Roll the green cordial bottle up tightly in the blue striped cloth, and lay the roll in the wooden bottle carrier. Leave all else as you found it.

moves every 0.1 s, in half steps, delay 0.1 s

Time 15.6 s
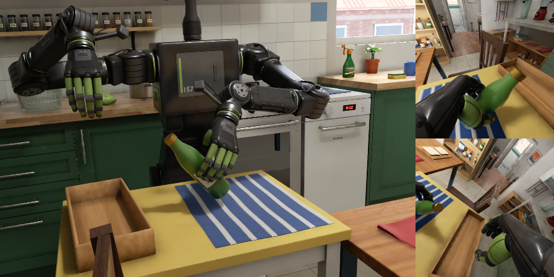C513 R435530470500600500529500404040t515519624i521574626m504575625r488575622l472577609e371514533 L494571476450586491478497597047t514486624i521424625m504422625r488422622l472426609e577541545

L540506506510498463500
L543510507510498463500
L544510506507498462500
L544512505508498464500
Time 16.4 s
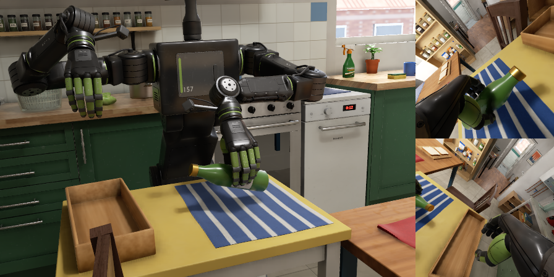C513 R435530470500600500529500404040t515519624i521574626m504575625r488575622l472577609e371514533 L515578478505600503472499596047t515486624i521423625m504422625r488423621l472426609e573529539

L536510506507498471500e481496491
L524506505504498480500
L514500502501500488500
hold
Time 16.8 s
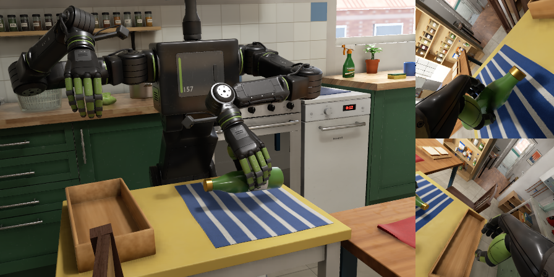C513 R435530470500600500529500404040t515519624i521574626m504575625r488575622l472577609e371514533 L522581478524597507471500596047t516486624i522423625m504423625r488423621l472426609e570528538

hold
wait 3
L499496503
hold
hold
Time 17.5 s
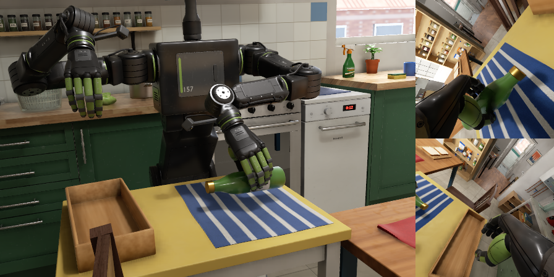C513 R435530470500600500529500404040t515519624i521574626m504575625r488575622l472577609e371514533 L522581478525597507471500596047t516486625i522423625m504423625r488423621l472426609e570528538

hold
L499498503
L499504503
L499512503
L499516503
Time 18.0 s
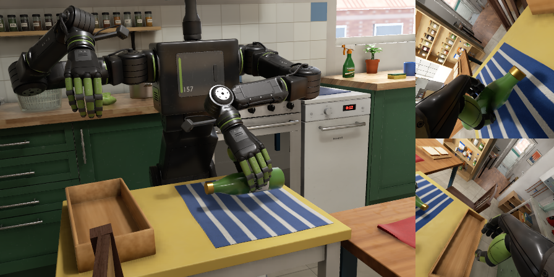C513 R435530470500600500529500404040t515519624i521574626m504575625r488575622l472577609e371514533 L521583479525597507471500596047t516486625i522423625m504423625r488423621l472426609e570529538

L497518503500502500500
L497518503
L497512503499502503500
L499508503t500471493i499515497m501508498r500504499
